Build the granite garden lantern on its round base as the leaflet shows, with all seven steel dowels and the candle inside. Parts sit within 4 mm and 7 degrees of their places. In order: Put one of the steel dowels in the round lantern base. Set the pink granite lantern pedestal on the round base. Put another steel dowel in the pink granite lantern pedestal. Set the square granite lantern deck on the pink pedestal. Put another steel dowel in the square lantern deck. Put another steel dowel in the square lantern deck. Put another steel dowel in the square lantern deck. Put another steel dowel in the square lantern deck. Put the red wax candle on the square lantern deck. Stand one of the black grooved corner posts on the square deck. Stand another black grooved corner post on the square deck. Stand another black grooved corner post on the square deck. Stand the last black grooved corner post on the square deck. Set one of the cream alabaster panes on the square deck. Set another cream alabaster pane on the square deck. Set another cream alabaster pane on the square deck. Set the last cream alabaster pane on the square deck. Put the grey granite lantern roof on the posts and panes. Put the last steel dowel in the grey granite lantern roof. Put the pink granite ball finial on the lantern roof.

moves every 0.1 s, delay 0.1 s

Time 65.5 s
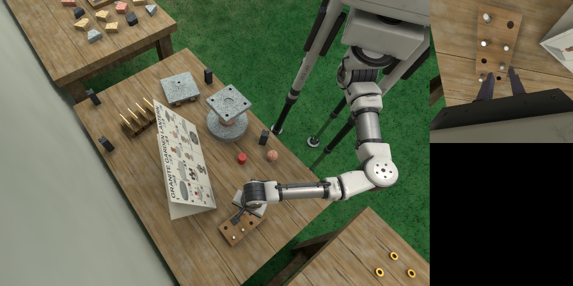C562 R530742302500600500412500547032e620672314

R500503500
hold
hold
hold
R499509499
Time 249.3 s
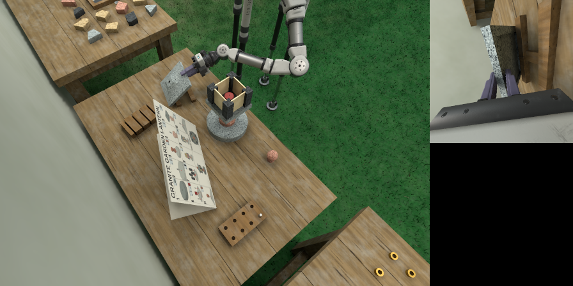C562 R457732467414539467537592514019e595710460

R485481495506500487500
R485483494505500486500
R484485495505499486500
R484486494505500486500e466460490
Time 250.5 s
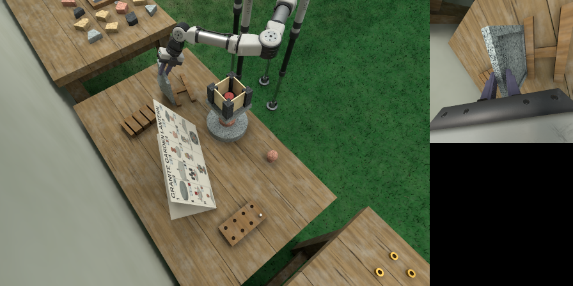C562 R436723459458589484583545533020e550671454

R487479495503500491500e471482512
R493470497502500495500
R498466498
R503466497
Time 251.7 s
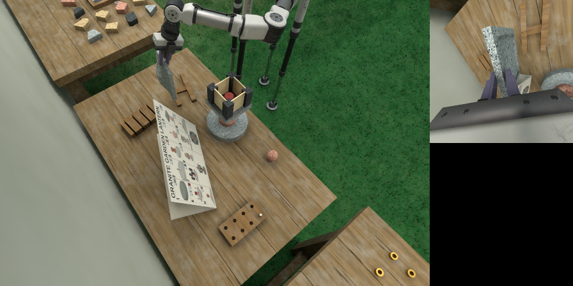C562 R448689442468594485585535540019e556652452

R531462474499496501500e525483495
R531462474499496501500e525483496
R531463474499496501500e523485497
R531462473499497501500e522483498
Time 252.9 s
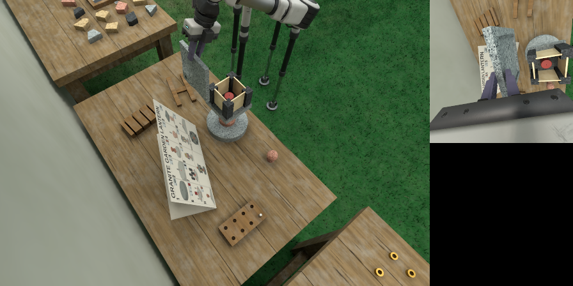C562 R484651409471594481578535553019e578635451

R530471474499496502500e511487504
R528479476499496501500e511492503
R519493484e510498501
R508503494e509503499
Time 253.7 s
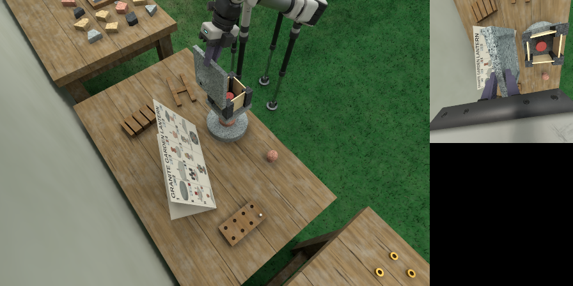C562 R495648399472594480575535556019e583634451

hold
R501495502499500501500
hold
hold
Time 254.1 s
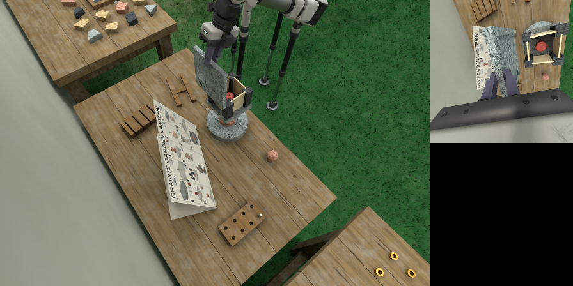C562 R495648399472594479575535556019e583634451

hold
hold
hold
R500493502
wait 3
R508500501500499502500
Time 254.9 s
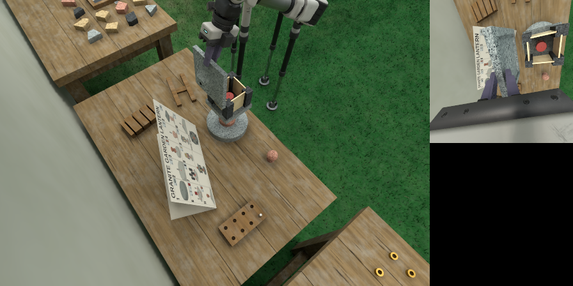C562 R495648399472594479575535556019e583633451

R513507501500499503500
R517513502498499504500
R515513506496500506500
R515508511493500510500
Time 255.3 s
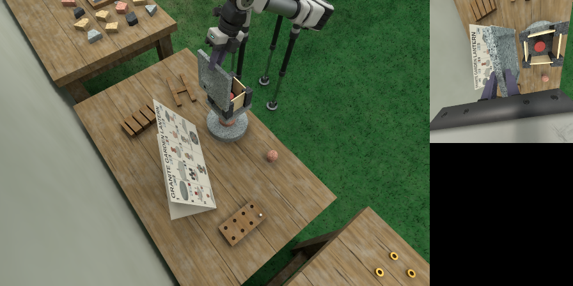C562 R500654399468592477573540556019e593639450

R517502514491500513500e548520502
R519498515490500514500e551520506
R518501514490500513500
R518499515490500513500
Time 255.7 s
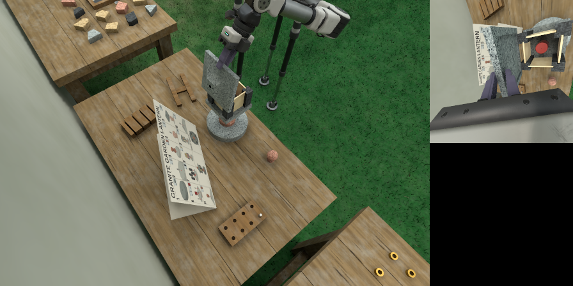C562 R507656404453581466565558550019e612648451

R517500514490500513500
R518500514490500514500
R517503513490500514500
R517505513490500514500
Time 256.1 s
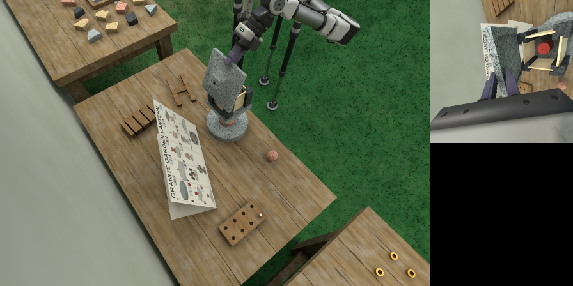C562 R513659409440566456553575540019e627661456

R516506512490500514500e532540520
R515508512490500514500e528542522
R514509512490500513500e526546524
R514511511490500513500e520549526
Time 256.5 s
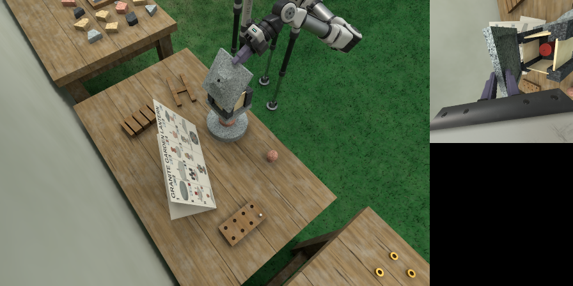C562 R518663414429547448538588529019e638678464

R514512510490500514500e517553530
R513512510490500514500e512555533
R512510510489500514500e508555536
R509508508492500511500
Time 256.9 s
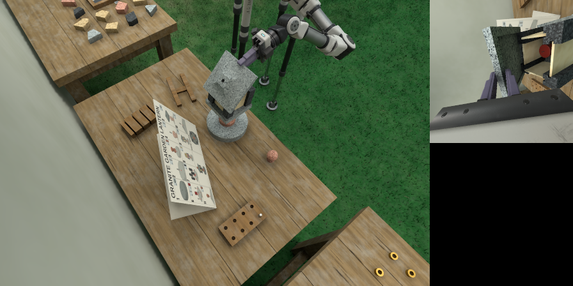C562 R523668417423526442521596516020e643699477

R506506506495501507500
R503503504497501504500
R502501503
R502500503499500502500
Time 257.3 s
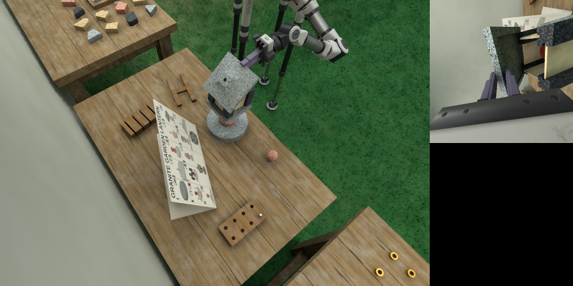C562 R525670418421518441515598510020e643707483

hold
hold
hold
R502504504498501503500
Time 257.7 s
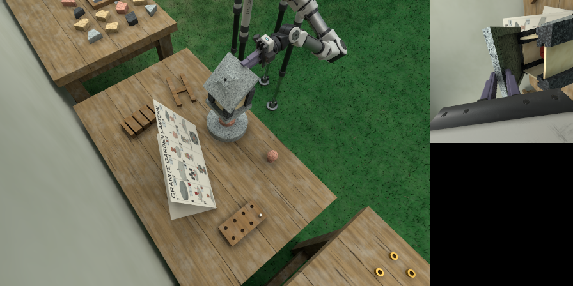C562 R525671419421517441514599510020e643708484

R503508505495502506500
R503512505494502508500
R502512504495501508500
R501513503495501507500
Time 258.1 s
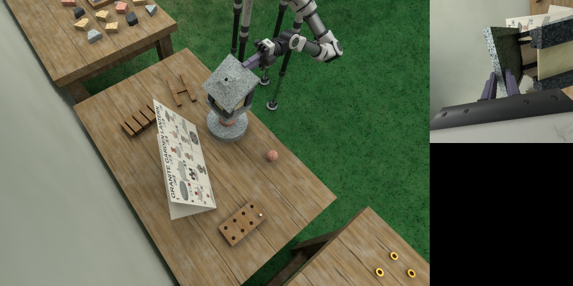C562 R526675420419506442505600503020e642718493

R502512503495501507500
R503512503494500508500
R504511504494500509500
R505511504494500509500
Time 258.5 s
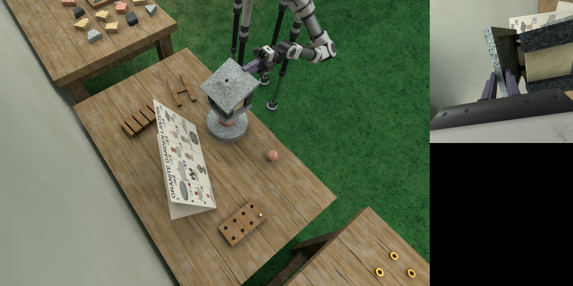C562 R526680421419493442495600495019e640725502

R505511503494500509500
R504509503494500508500
R503507502495501507500
R502504502497501505500
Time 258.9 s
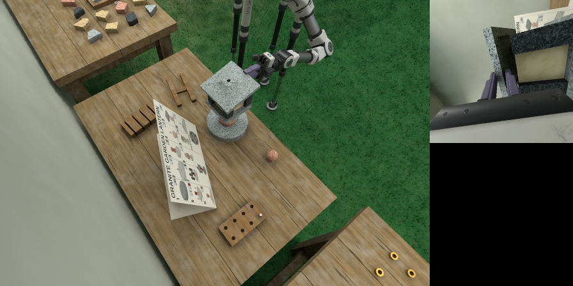C562 R528685422420480443485598487019e641728508

R502502502498500503500
hold
R501499501499500502500
hold
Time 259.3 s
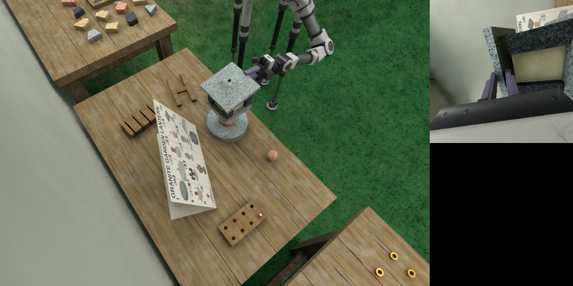C562 R528686422421477444482597485019e642728509

hold
R500498501
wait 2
R500499501
R500501501499500501500
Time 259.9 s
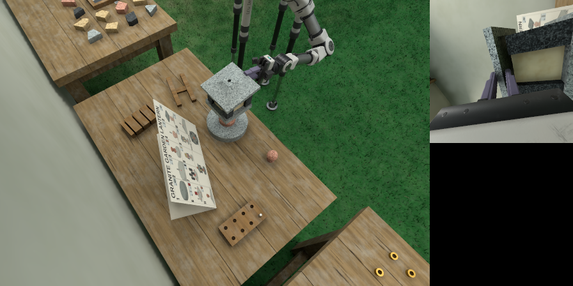C562 R528686422421476444482597485019e642728509

R500503501
R501504501498500502500
R501504501498500503500
R501504501497500503500
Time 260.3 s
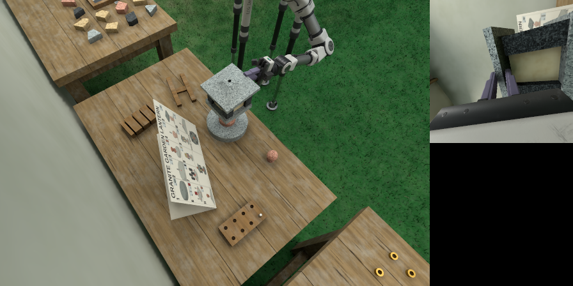C562 R528688422421474444480596483019e642728510

R501503501497500503500
R501503501497500504500
R501502501497500504500
R500503501497500503500
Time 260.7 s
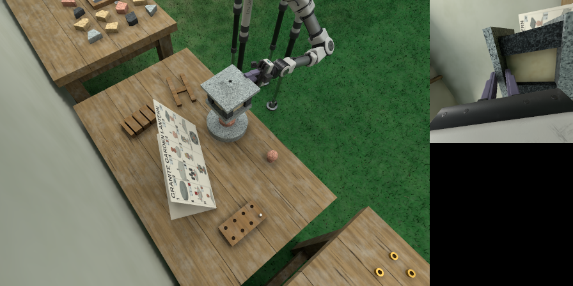C562 R528689422423468445476595480019e642728511

R500504500497500502500
R500499500500500500500
R499499500500500499500
hold
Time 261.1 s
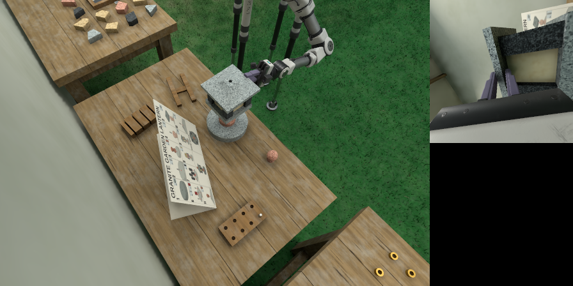C562 R528689422423467445475594479019e642728511

hold
R500499500
hold
R500499500499500501500
R499498501499501500500
R499497501500501497500
R500498502
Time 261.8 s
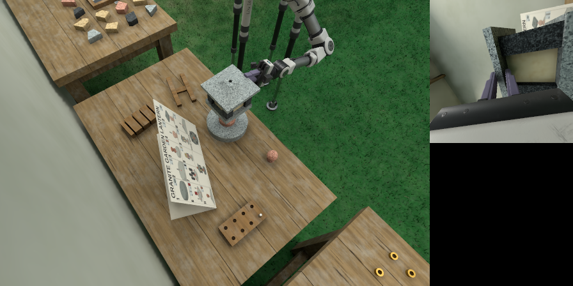C562 R528689422422469446476595480019e643727510

R500500502499501499500
R500501501497500502500
R500502501497500503500
R501501501497500503500
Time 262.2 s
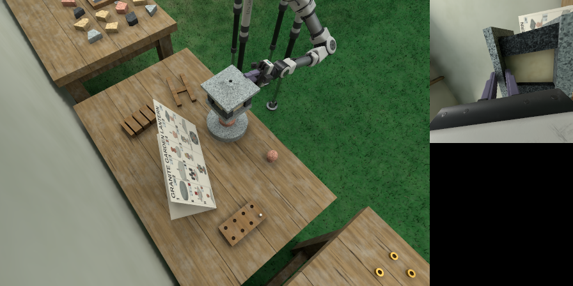C562 R528691423422468446475595479019e644726510

R501501500497500503500
hold
R500501500498500502500
R500501500498500501500
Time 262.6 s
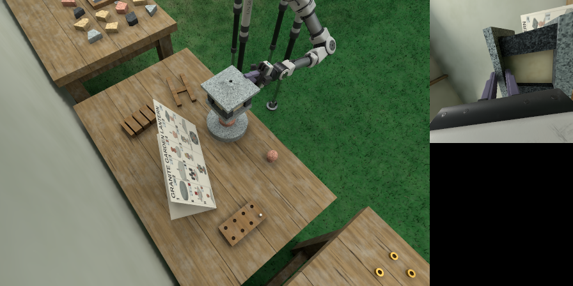C562 R528691423423465447473594477019e644726510

hold
hold
R500499500500500500500
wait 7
R500500500500500500510
R500500500500500500508
hold
hold
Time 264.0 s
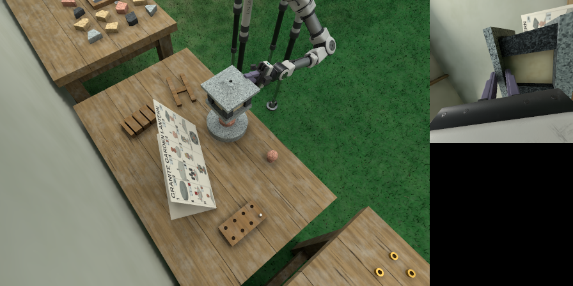C562 R528691423423465447473593477021e643726510

hold
R505503503499500500500
R511507507
R517510511
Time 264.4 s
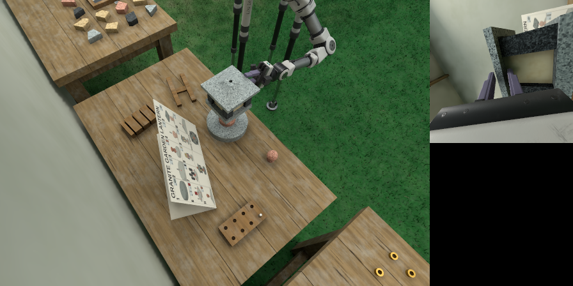C562 R529692423423464448473593476027e646725512

R518510513
R519509514
R518509513
R512506509
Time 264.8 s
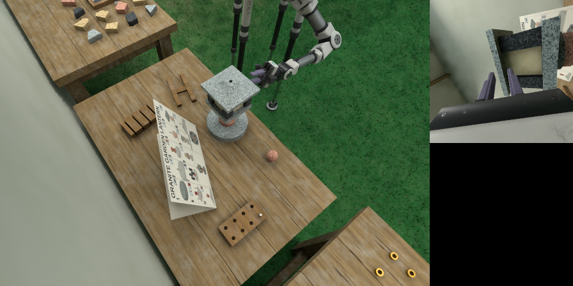C562 R537695429423464448473593476027e653720519

hold
hold
hold
hold
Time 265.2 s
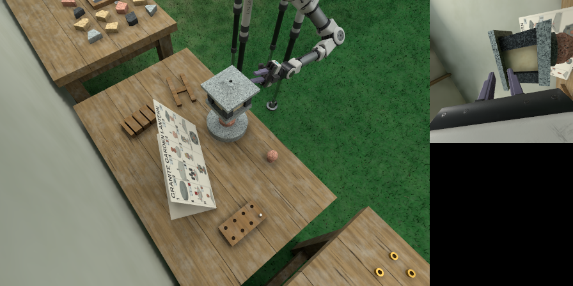C562 R539696430423464448473593476027e654719520

hold
hold
R500501499
R500502498
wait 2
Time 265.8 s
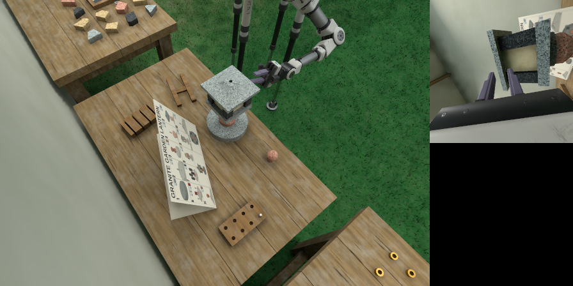C562 R539697430423464448473593476027e654719519

hold
R500489501500500500505
R500477501
R500462500
R500453500
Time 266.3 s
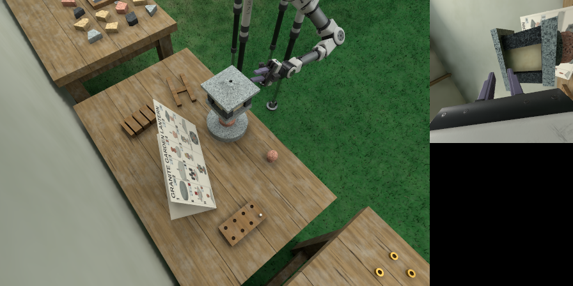C562 R539691430423464448473593476027e653719519

R500445501
R500442501
R500441501
R500442501e485506476
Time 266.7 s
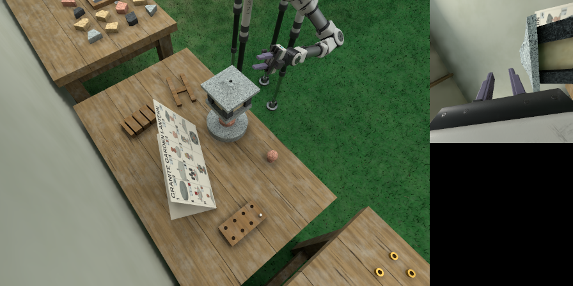C562 R539669430423464448473593476032e651720513

R500445501e483505473
R500449501e484501470
R501459500e489497473
R501470500e492496480
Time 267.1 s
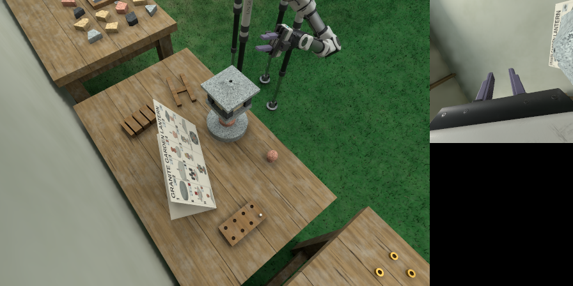C562 R539648430423464448473593476032e646720501

R500484500
hold
hold
hold
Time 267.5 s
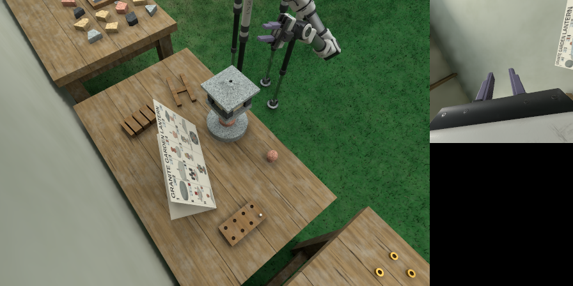C562 R539642430423464447473593476032e644719499

hold
hold
B505503495
B514507486
R501500499 B526512475
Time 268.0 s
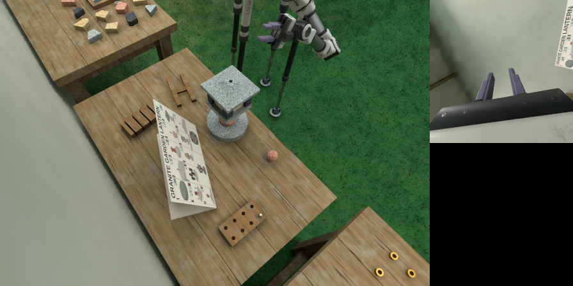C562 R538642430423464448472593476032e644720496

B536516466
B546520458
B553524450
R500501499 B559526444
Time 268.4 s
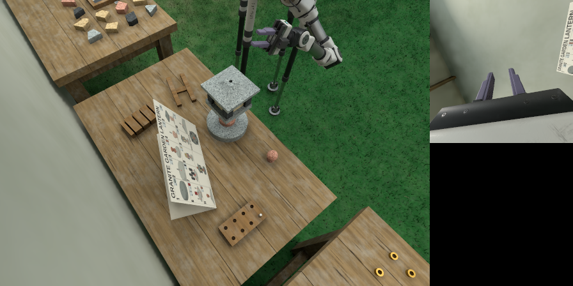C562 R530642420418464456470593479032e642719473

B564528439
B567528437
B567528437
B565527439
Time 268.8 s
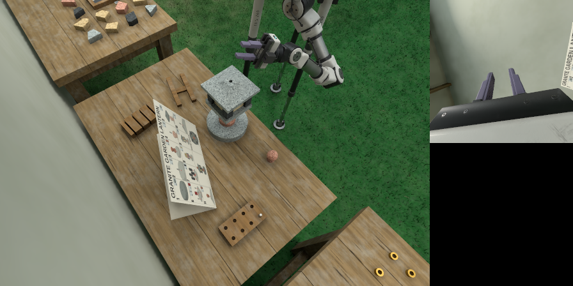C562 R514642406412464470467593485032e633719439

B561527442
B556525446
B549522453
B540518461
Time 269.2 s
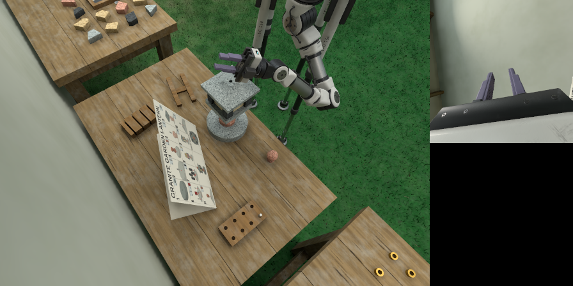C562 R497642395408464485465593490032e620719411

B530514471
B520509481
B509504491
hold
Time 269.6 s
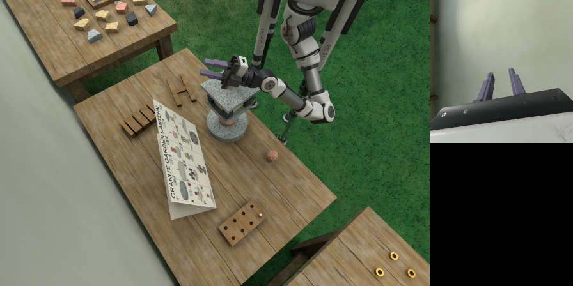C562 R489642391407464492464593493032e614719400

hold
hold
hold
hold
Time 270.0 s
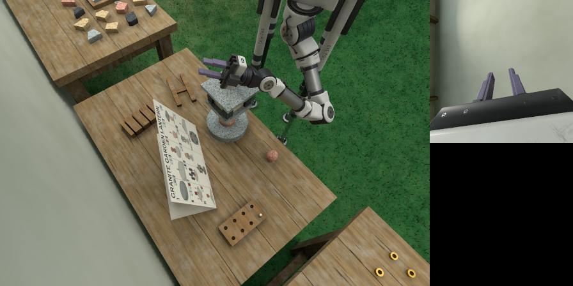C562 R489642392407464492464593493032e614719400

hold
R502492497500500498500
R504486493500500496500
R508496484500501490500
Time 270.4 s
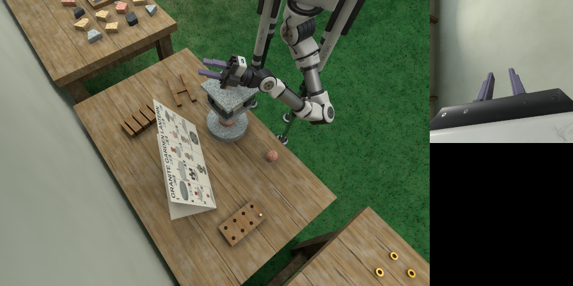C562 R489640391407465492466594493032e615715397

R512513476500501485500
R517527468500501481500e564422497
R518533466501500480500e549437505
R519536465501500480500e529466509
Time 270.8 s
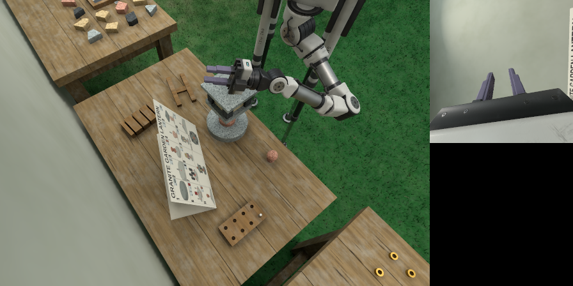C562 R494646381401485493486599493032e636689395

R519537466501501480500
R520537466501502479500
R521536466501501479500
R521536467500501479500e505485499
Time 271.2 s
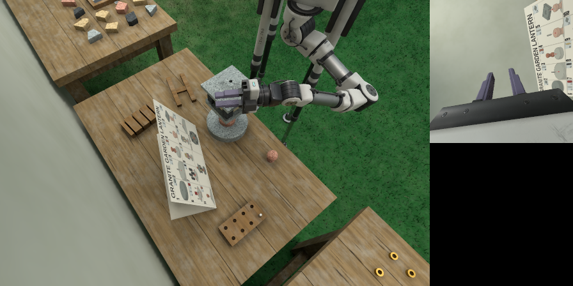C562 R502661367401513494514599494032e640686398

R521536466500501479500e503479496
R521537465501501479500e500475493
R521537465501501479500
R521537466500500479500
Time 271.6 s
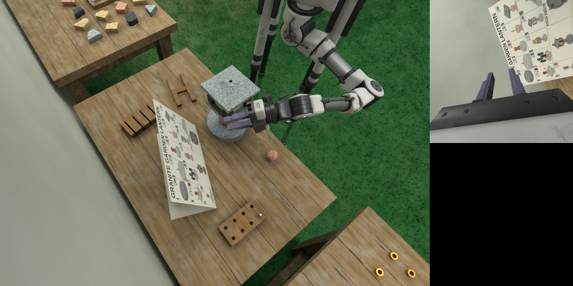C562 R511675353409541496541591495032e641678395

R522536466500500479500
R522536465500500479500e490476488
R523535465501501479500e488474487
R523535465500501479500e485474486
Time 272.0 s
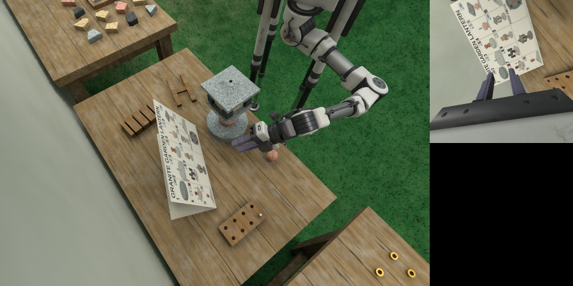C562 R519690339424565497565576494032e637669391

R524535465500501479500
R523535465500500479500
R524535465501500479500
R524534466500501479500e473484484
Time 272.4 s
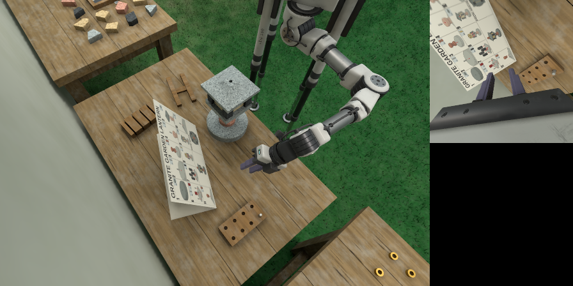C562 R529704325445584498584555494032e629663385

R524534465500501479500e468485483
R524534465500501479500e465489483
R524535465500500479500e463497484
R524535466500500479500e460498485
